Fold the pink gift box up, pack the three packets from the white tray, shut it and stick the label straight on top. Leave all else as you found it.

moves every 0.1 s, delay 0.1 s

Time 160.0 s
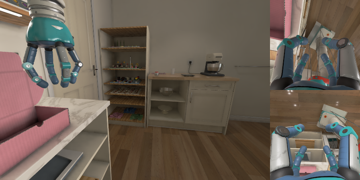C514 R576492284500600500420500440061t500462623i538500623m500537623r463500623e623457233 L455510318500600500564499577044t500528623i528500623m500471623r471500623e384462309 E524514

hold
hold
hold
hold
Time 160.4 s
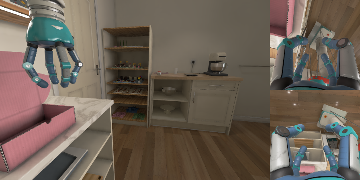C514 R576492284500600500420500440061t500462623i538500623m500537623r463500623e623457231 L455510318500600500564500577044t500528623i528500623m500471623r471500623e383462307 E524514

hold
hold
hold
hold
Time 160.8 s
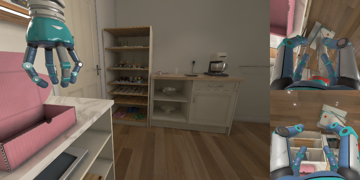C514 R576492284500600500420500440061t500462623i538500623m500537623r463500623e623457232 L455510318500600500564500577044t500528623i528500623m500471623r471500623e383462307 E524514

hold
B500500500
B498500505
B495500516
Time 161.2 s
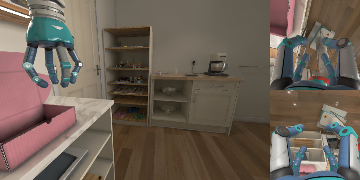C514 R576492284500600500420500440061t500462623i538500623m500537623r463500623e623457231 L455510318500600500564500577044t500528623i528500623m500471623r471500623e383462307 E524514

B491500531
L498498497 B487500545
R498498499 L498498498 B484501557
B482502569
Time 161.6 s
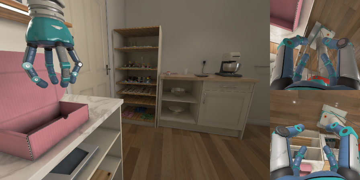C514 R576492284500600500420500440061t500462623i538500623m500537623r463500623e623457232 L455510318500600500564500577044t500528623i528500623m500471623r471500623e383462307 E524514

L499499500 B480503580
B479505587
R499498499 B478506591
L500499500 B478508595
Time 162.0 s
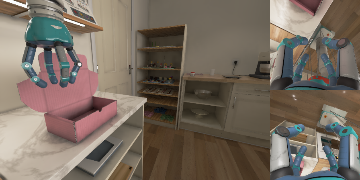C514 R576492284500600500420500440061t500462623i538500623m500537623r463500623e622457232 L454509318500600500564500577044t500528623i528500623m500471623r471500623e383462307 E524514

B479510595
R500499500 B481512591
L500499499 B484514582
B488516571
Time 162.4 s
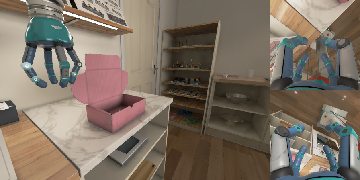C514 R576492284500600500420500440061t500462623i538500623m500537623r463500623e622457233 L454510318500600500564500577044t500528623i528500623m500471623r471500623e382462307 E524514

B492517558
L501499501 B497518541
R501499499
hold
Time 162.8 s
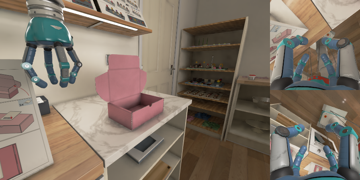C514 R576492284500600500420500440061t500462623i538500623m500537623r463500623e623457232 L454510318500600500564500577044t500528623i528500623m500471623r471500623e383462307 E524514

hold
R499498497 L500498498
hold
hold
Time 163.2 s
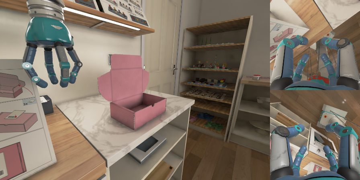C514 R576492284500600500420500440061t500462623i538500623m500537623r463500623e623457232 L455510318500600500564500577044t500528623i528500623m500471623r471500623e383462307 E524514

hold
L492500524500503500500t500509500i509500500m500492500r492500500 B500500500
L484502547500505500500t500517500i517500500m500483500r484500500
L477504552501505500500t500523500i524500500m500476500r477500500
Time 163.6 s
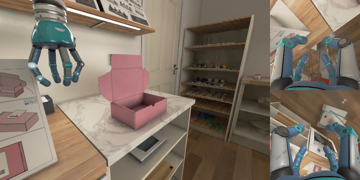C514 R576492284500600500420500440061t500462623i538500623m500537623r463500623e622457232 L452510325500600500566500575053t500533623i532500623m500468623r467500623e383463307 E524514

R501499499 L477506553501507500500t500521500i522500500m500478500r478500500
L474509551500512501500
L469511546501516501500
L464513541501517500500
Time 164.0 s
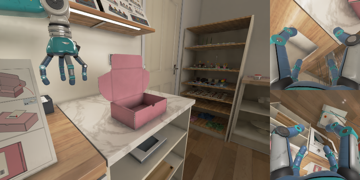C514 R576492284500600500420500440061t500462623i538500623m500537623r463500623e622457231 L442514348500600499576501565099t500557623i556500623m500444624r444500624e382466306 E524514

L461515539501518500500
L459515534501516500500
R500499501 L456513526501514500500
L448511513501512501500
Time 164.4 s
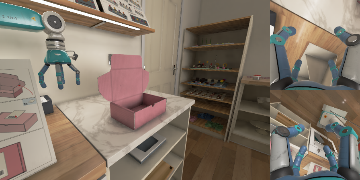C514 R576492284500600500420500440061t500462623i538500623m500537623r463500623e623457231 L425521364501600499590500544101t500558623i557500623m500443624r443500623e381469307 E524514

R498498499 L440509500501511501500
L439508491501510500500
L443508488501508500500
L448508485500506500500
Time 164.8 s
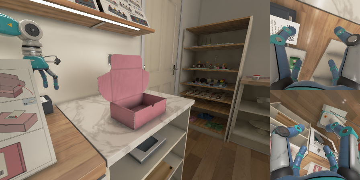C514 R576492284500600500420500440061t500462623i538500623m500537623r463500623e623457232 L400526365500600500596500529101t500558623i557500623m500443624r443500623e374468299 E524514

L451507483500504500500
L451507482500503500500
L451507481500502501500
L451507479500502501500
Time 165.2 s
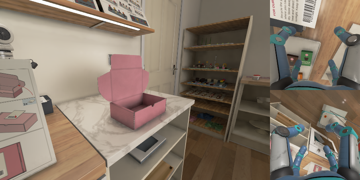C514 R576492284500600500420500440061t500462623i538500623m500537623r463500623e623457232 L375530357500600500597500523101t500558623i557500623m500443624r443500623e366461287 E524514

L450507477500503500500
L449506475500503500500
L450506474500502500500
L451506472500502500500
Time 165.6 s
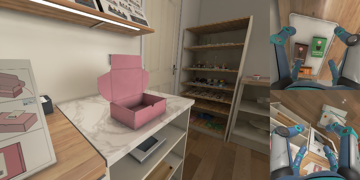C514 R576492284500600500420500440061t500462623i538500623m500537623r463500623e623457232 L353534347500600500598500519101t500558623i557500623m500443624r443500623e364455280 E524514

L450506470500503501500
L450505467500503501500
L450505464500502500500
L451505462500502500500
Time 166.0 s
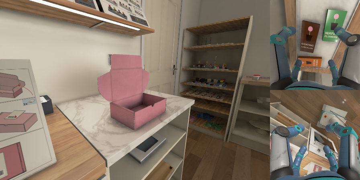C514 R576492284500600500420500440061t500462623i538500623m500537623r463500623e623457232 L334536335500600500599500516101t500558623i557500623m500443624r443500623e364452277 E524514

L451505460500503501500
L452504457499503501500
L456503457499503500500
L473501473500502500500
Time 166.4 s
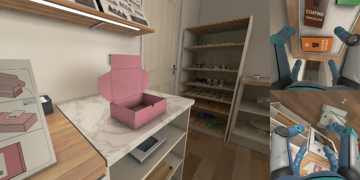C514 R576492284500600500420500440061t500462623i538500623m500537623r463500623e623457232 L310539315500600500599500512101t500558623i557500623m500443624r443500623e362455275 E524514

hold
L500499499
hold
L501502499
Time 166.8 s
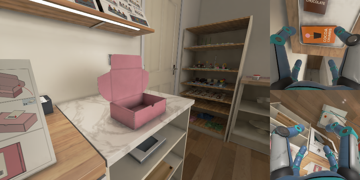C514 R576492284500600500420500440061t500462623i538500623m500537623r463500623e622457232 L308539313500600500599500511101t500558623i557500623m500443624r443500623e362456275 E524514

L506515496
L511528493
L509535494500501500500
L504534497
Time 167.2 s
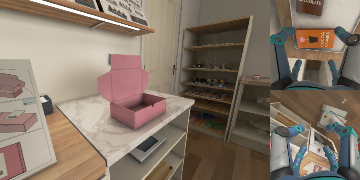C514 R576492284500600500420500440061t500462623i538500623m500537623r463500623e622457232 L311550311500600500599500511101t500558623i557500623m500443624r443500623e362458276 E524514

L501521499
hold
hold
hold
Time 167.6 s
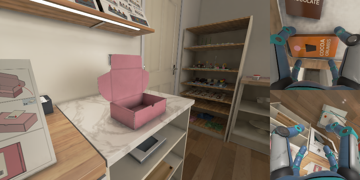C514 R576492284500600500420500440061t500462623i538500623m500537623r463500623e623457232 L311556311500600500599500511101t500558623i557500623m500443624r443500623e361461277 E524514

L498502497
L496505496
L498505497
L500504500
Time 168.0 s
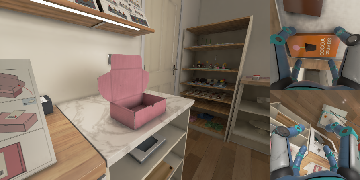C514 R576492284500600500420500440061t500462623i538500623m500537623r463500623e623457232 L310558310500600500599500511101t500558623i557500623m500443624r443500623e361462278 E524514

L502503502
L503501504
L505501505
L505502505
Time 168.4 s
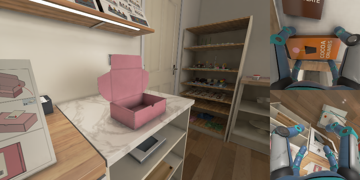C514 R576492284500600500420500440061t500462623i538500623m500537623r463500623e623457232 L311558311500600500599500511102t500558623i557500623m500442623r442500623e361463278 E524514

L503504504m500501500
L502507502500500499500
Lm500503500
hold
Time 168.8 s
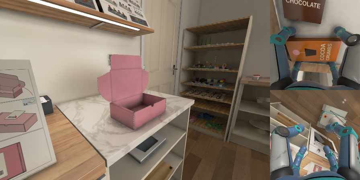C514 R576492284500600500420500440061t500462623i538500623m500537623r463500623e622457232 L312559312498600500599502511104t500558623i557500623m500440622r442500623e361463279 E524514

Lm500504501
L502505501m500504502
Lt500496500i496500500m500509502r504500500
L502501501t500489500i488500500m500516501r511500500
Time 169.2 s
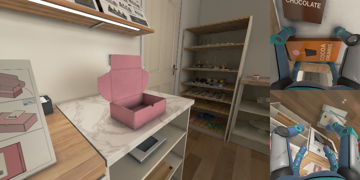C514 R576492284500600500420500440061t500462623i538500623m500537623r463500623e622457232 L312559312498600500599502511104t500557623i557500623m500440622r442500623e361463279 E524514

L502499501t500489500i488500500m500515501r511500500
L502499501t500492500i488500500m500508501r512500500
Lt500501500i499500500m500501500r503500500
Li492500500m500510500r507500500
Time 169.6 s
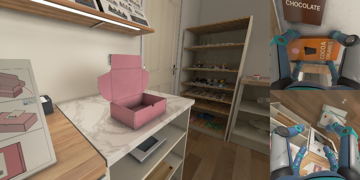C514 R576492284500600500420500440061t500462623i538500623m500537623r463500623e623457232 L313559312500600500599500511085t500548624i547500623m500450623r451500623e361463278 E524514

L500498499t500496500i484500498m500519498r516500498
Lt500489499i478500496m500523497r521500497
Lt500492499i484500498m500516498r513500498
Lt500498500i495500500m500504500r503500500
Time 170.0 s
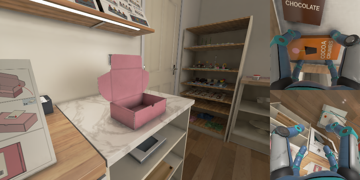C514 R576492284500600500420500440061t500462623i538500623m500537623r463500623e623457232 L313559312500600500599500511082t500549623i546500623m500454623r455500623e361463278 E524514

Lt500502500i502500500m500498500r497500500
Lt500503500i503500500m500497500r496500500
Lt500503500i503500500m500497500r496500500
hold
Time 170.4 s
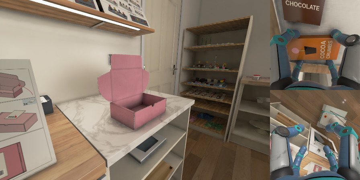C514 R576492284500600500420500440061t500462623i538500623m500537623r463500623e623457232 L313559312500600500599500511088t500551623i549500623m500450623r452500623e361463278 E524514

hold
Lt500499500
hold
L499502499
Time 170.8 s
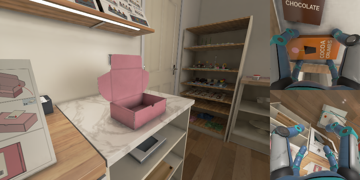C514 R576492284500600500420500440061t500462623i538500623m500537623r463500623e623457232 L313559312500600500599500511089t500552623i550500623m500449623r450500623e361463278 E524514

L499504499
hold
hold
hold
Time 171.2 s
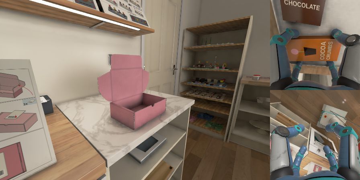C514 R576492284500600500420500440061t500462623i538500623m500537623r463500623e623457232 L312560312500600500599500511089t500552623i550500623m500449623r450500623e361464279 E524514

hold
hold
L499500499
hold
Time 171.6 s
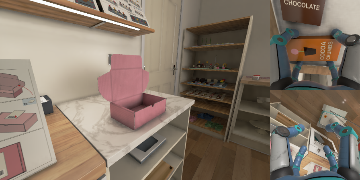C514 R576492284500600500420500440061t500462623i538500623m500537623r463500623e623457232 L312560312500600500599500511089t500552623i550500623m500449623r450500623e361464279 E524514

hold
L499499499t500491500i492500500m500508500r508500500
L499498499t500488500i488500500m500512500r512500500
Lt500497500i493500500m500507500r508500500
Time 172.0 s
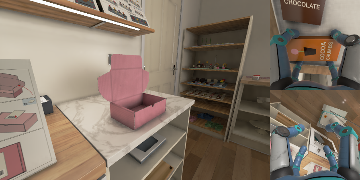C514 R576492284500600500420500440061t500462623i538500623m500537623r463500623e623457232 L312560312500600500599500511082t500548624i548500623m500452623r452500623e361464279 E524514

Lt500497500i493500500m500507500r507500500
Lt500491499i485500498m500515498r516500498
Lt500485498i478500496m500522496r522500496
Lt500486498
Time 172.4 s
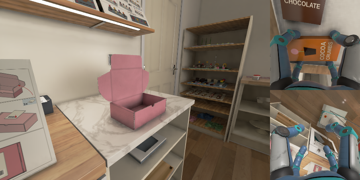C514 R576492284500600500420500440061t500462623i538500623m500537623r463500623e623457232 L312560312500600500599500511080t500547623i547500623m500454623r454500623e361464278 E524514

hold
L501498500i480500497m500520497
hold
hold
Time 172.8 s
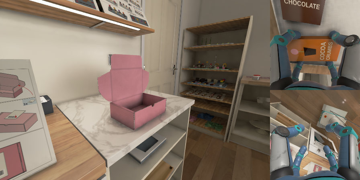C514 R576492284500600500420500440061t500462623i538500623m500537623r463500623e623457232 L312560312500600500599500511080t500547623i546500623m500454623r454500623e361464278 E524514

hold
L503481501
L509466505
L528471516
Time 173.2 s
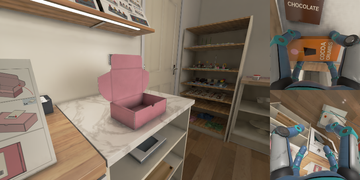C514 R576492284500600500420500440061t500462623i538500623m500537623r463500623e623457232 L314553313500600500599500511080t500547623i546500623m500454623r454500623e362458276 E524514

L546484528
L553489534
L553489534500500499500
L551488533
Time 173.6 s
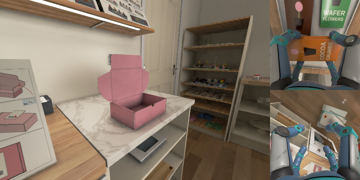C514 R576492284500600500420500440061t500462623i538500623m500537623r463500623e623457232 L336547326500600500599500510080t500547623i546500623m500454623r454500623e364450275 E524514

L549487532
L549487533500501499500
L549487533
L548487533
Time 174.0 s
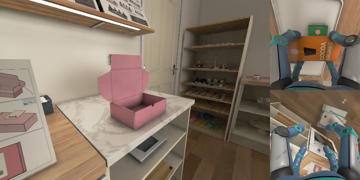C514 R576492284500600500420500440061t500462623i538500623m500537623r463500623e623457232 L358541341500600499600500509080t500547623i546500623m500454623r454500623e364452278 E524514

L548486532
L547485531
L547485529
L546484527
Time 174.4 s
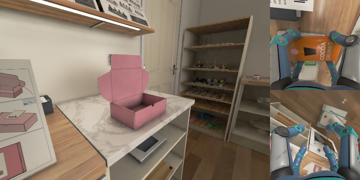C514 R576492284500600500420500440061t500462623i538500623m500537623r463500623e623457232 L379535354500600499600500509080t500547623i546500623m500454623r454500623e366462286 E524514

L546483524
L546482520501501499500e514513525
L547480516
L549476512500501500500
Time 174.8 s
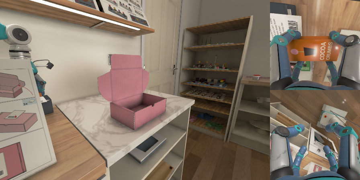C514 R576492284500600500420500440061t500462623i538500623m500537623r463500623e623457232 L397528363500600500600500509080t500547623i546500623m500454623r454500623e370467294 E524514

L552474507
L553472501500501500500
L552471494
L548472486500501499500
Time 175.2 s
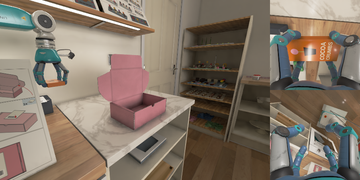C514 R576492284500600500420500440061t500462623i538500623m500537623r463500623e622457232 L422515364500600500600500507080t500547623i546500623m500454623r454500623e380470306 E524514

L545474478500502499500
L544476471
L545479468500501500500
L548487473
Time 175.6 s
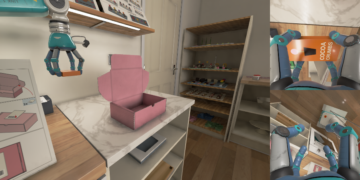C514 R576492284500600500420500440061t500462623i538500623m500537623r463500623e623457232 L442506353500600500600500505080t500547623i546500623m500454623r454500623e386469310 E524514

L552496479499501499500
L557504488499502499500e537507523
L560508497e545499523
L554511508500501500500e546500520
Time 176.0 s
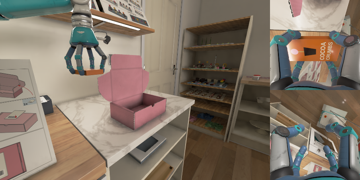C514 R576492284500600500420500440061t500462623i538500623m500537623r463500623e623457232 L464506347500600500600500503080t500547623i546500623m500454623r454500623e396470317 E524514

L546513518e547505517
L542519528
L540527535501501500500
R500498499 L538533537
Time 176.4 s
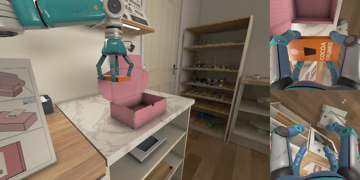C514 R576491284500600500420500440061t500462623i538500623m500537623r463500623e622457232 L487515359500600499600500502080t500547623i546500623m500454623r454500623e423473326 E524514

L534538534
L525541526
L515544518501501499500
L502550512
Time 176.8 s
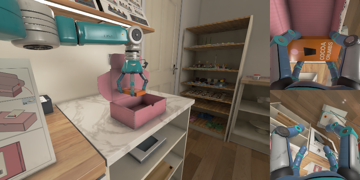C514 R576491284500600500420500440061t500462623i538500623m500537623r463500623e622457232 L499534371500600499600500502080t500547623i546500623m500454623r454500623e442481326 E524514

L493552508
L493541505501500500500
L497527501
L499520499
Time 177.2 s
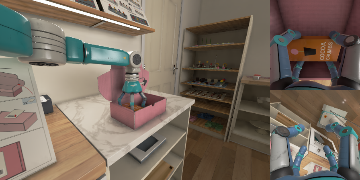C514 R576491284500600500420500440061t500462623i538500623m500537623r463500623e622457232 L497552373500600500600500501080t500547623i546500623m500454623r454500623e444491324 E524514

L499519499
L499511499
L500502499
hold
